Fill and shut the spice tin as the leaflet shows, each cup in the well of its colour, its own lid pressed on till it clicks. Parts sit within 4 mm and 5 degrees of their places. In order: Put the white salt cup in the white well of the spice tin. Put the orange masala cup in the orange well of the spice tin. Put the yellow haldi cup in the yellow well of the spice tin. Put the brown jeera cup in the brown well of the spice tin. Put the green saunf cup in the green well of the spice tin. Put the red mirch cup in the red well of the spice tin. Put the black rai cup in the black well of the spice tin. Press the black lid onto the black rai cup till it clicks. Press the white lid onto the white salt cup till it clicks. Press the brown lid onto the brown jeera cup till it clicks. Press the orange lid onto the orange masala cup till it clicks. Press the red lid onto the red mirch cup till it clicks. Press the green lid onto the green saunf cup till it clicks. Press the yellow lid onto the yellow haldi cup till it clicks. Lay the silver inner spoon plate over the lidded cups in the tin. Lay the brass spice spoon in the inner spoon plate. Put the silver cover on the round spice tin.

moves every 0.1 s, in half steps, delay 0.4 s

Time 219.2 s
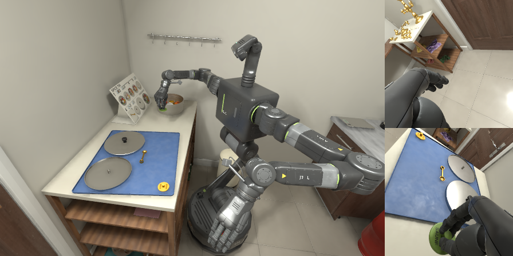C534 R454646533500600499463499407004t515536624i524554625m506556625r490543556l478542551e525604594 L530645323500600500572500570096t515512623i521394624m504394625r487393622l472396602e627596340

R532498612
R534498613
R534500613
R533504610e521508498
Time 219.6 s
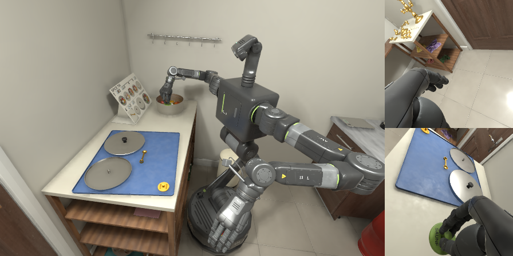C534 R460646556500600499462499407004t514536624i524553625m506556625r490543556l478542551e538608595 L530645323500600500572500570096t515512623i521394624m504394625r487393622l472396602e627596340

R530514601
R525526588
R515532556
R506528526
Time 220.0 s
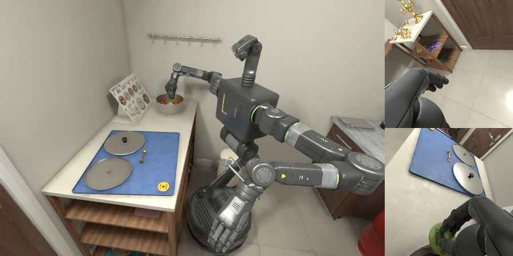C534 R467646579500600499462499407004t514536624i524553625m506556625r490543556l478542551e547610595 L530645323500600500572500570096t515512623i521394624m504394625r487393622l472396602e627596340

R501516506
hold
hold
R497498498
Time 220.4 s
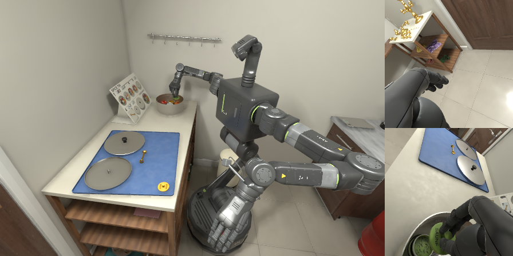C534 R472651594500600499462499407004t514536624i524553625m506556625r490543556l478542551e548612595 L530645323500600500572500570096t515512623i521394624m504394625r487393622l472396602e627596340

hold
R497504498
R498514496
R496530495502500501500
R496552495
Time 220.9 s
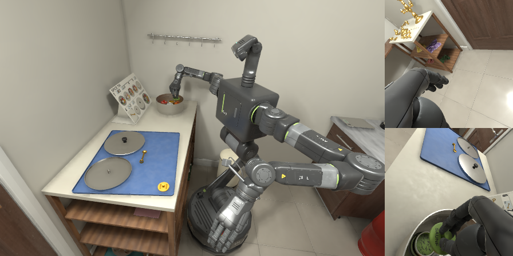C534 R472653595500600500462500407004t514536624i524553625m506556625r490543556l478542551e549612595 L530645323500600500572500570096t515512623i521394624m504394625r487393622l472396602e627596340

R497566498
R498574499
R498564499
R498550499
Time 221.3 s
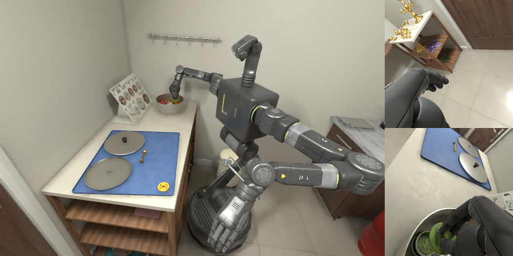C534 R472655594500600500462500407004t514536624i524553625m506556625r490543556l478542551e549612594 L530645323500600500572500570096t515512623i521394624m504394625r487393622l472396602e627596340

R498534499
R498526499e499512497
R500526500t501516494e499514497
R499526502t503517494
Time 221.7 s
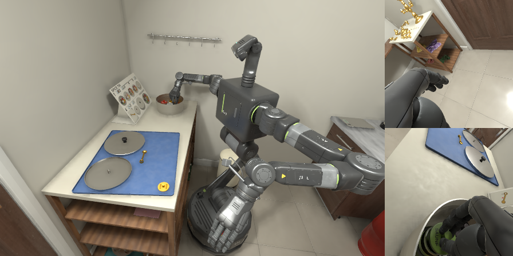C534 R471670594500600500462500407004t514536624i524553625m506556625r490543556l478542551e548615594 L530645323500600500572500570096t515512623i521394624m504394625r487393622l472396602e627596340

R499526502
hold
hold
R501518503
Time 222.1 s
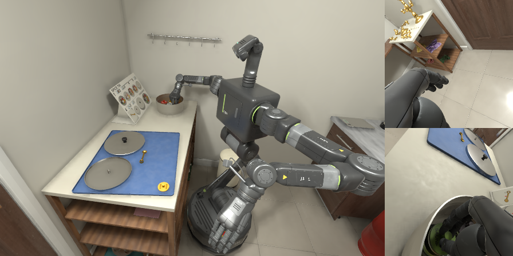C534 R471672594499600501462500408004t514535624i523552625m506555625r490543556l478542551e548617594 L531646322499600500572500570096t515512623i521394624m504394625r487393622l472396602e627597340

R501512503
R499504502
R499498502t502513496i499495498m500494497
R500496500t500504499i500498499m500498499
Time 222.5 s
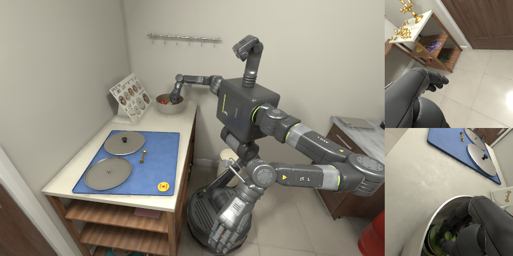C534 R471672594499600501462501407004t514535624i523552625m506555625r490543556l478542551e548617594 L531646323500600500572500570096t515512623i521394624m504394625r487393622l472396602e627597340

Rt500499500i500501500m500501500
Rt500498500
Rt500498500i499502500m500501500
R498498499t500498500i500502500m500502500
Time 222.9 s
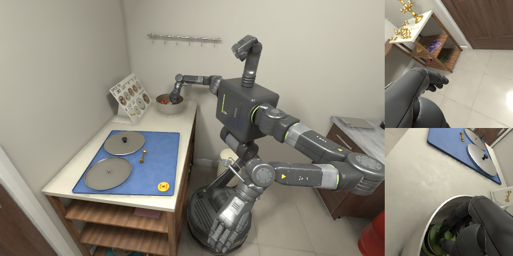C534 R471672594500600501462500407004t515535624i524553625m506555625r490543556l478542551e548616594 L530645323500600500572500570096t515512623i521394624m504394625r487393622l472396602e627597340

Rt500495500i500508500m500507500r500499501l500499501
Rt500493500i501513500m500510500r500499502l500498504
Rt500496500i500510500m500507500r500498506l500499503
Ri500505500r500499504l501498503
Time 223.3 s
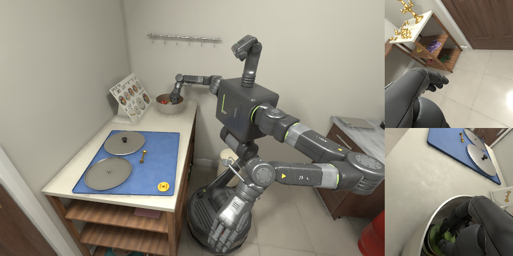C534 R471672594500600500462500407009t514532624i523555625m506557625r490543556l478542551e548617594 L530645323500600500572500570096t515512623i521394624m504394625r487393622l472396602e627597340

Rr500499507l501498503
Rr500499505l501499503
Rr500499503
Rr500500502l500500502
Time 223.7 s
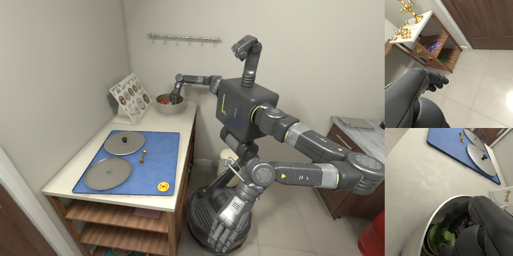C534 R471672594500600500462500407025t514527624i524567625m506566625r490541560l478540555e548617594 L530645323500600500572500570096t515512623i521394624m504394625r487393622l472396602e627597340

Rm501500500r500500501
Rl500500501
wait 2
R498498496
R499498494
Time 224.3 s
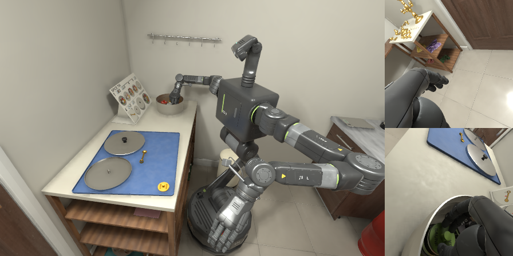C534 R471672594500600500462500407025t514527624i524567625m506566625r490540566l478538559e548616594 L530645323500600500572500570096t515512623i521394624m504394625r487393622l472396602e627597340

hold
R499500497
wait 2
R498486499m500501500
R498468499t501500500
